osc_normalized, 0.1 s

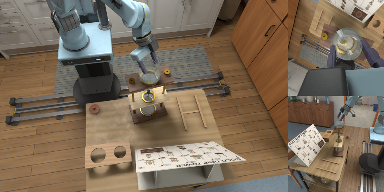R 507 397 1137, 40 31 -86, 62 -79 0, 55. Base. Camera 1002 275 1742, -49 8 -87, 15 99 0

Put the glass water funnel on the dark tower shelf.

[0.002, 0.000, -0.008, 0.000, 0.000, 0.000, -0.27, 0.000, 0.000, 0.000]
